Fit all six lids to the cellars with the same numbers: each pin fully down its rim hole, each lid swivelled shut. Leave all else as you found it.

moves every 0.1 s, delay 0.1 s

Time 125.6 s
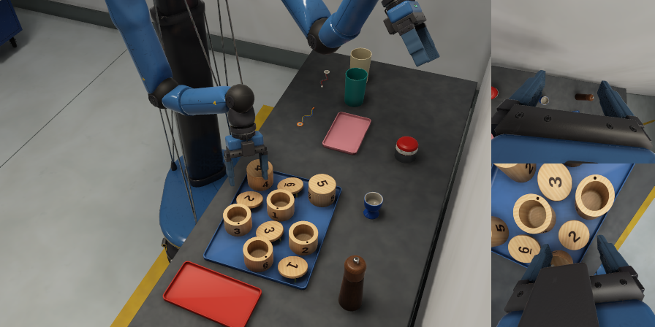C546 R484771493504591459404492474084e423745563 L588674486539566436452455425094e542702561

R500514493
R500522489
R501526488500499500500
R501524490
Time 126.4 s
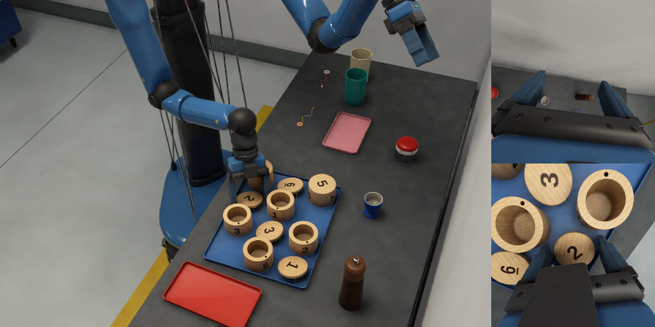C546 R485785486504591460404492473084e423744562 L588674486539566436452455425094e542702561

R500500501500500500478
hold
hold
R500499500
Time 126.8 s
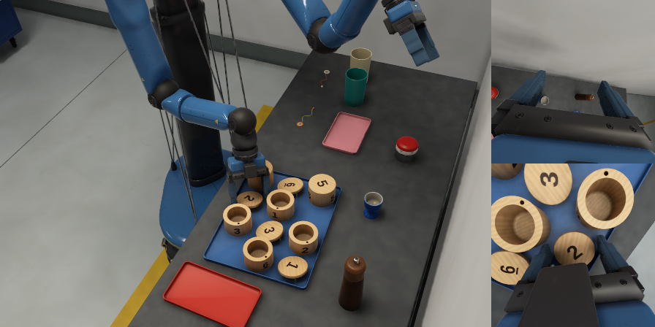C546 R485785487504591460404492473077e423744562 L588674486539566436452455425094e542702561

hold
hold
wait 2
R500491500
R500480500
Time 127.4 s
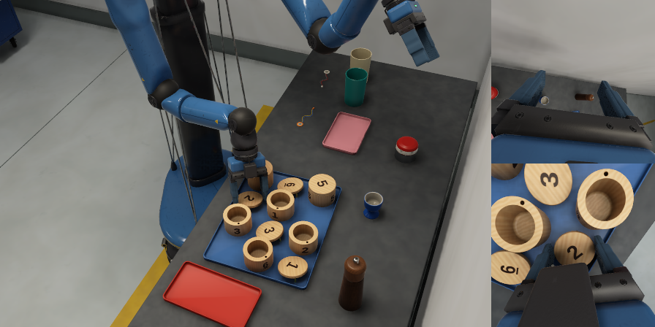C546 R485785487504591460404492473074e423744562 L588674486539566436452455425094e542702561

R500467500
R501458499
R509458491502501500500
R518464482504502500500
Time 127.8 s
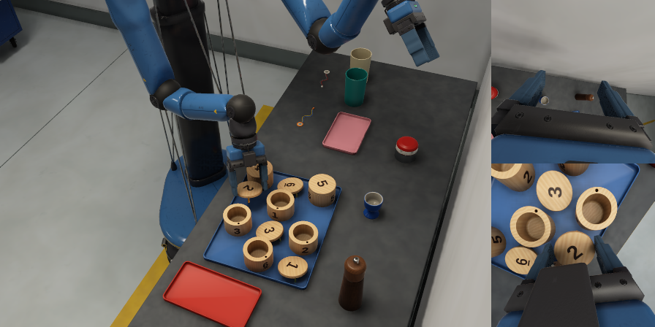C546 R485774486504591460404492473074e426743560 L588674486539566436452455425094e542702561

R526471473506502500500
R531477468507503499500
R534479466507503499500
R534479466506503499500
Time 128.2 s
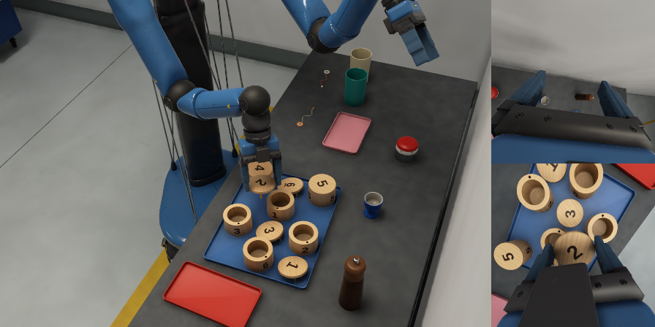C546 R496758476503594467403495476074e440734545 L588674486539566436452455425094e542702561

R533478466506503499500
R533479467506503499500
R530481470505503499500
R527484473505502498500
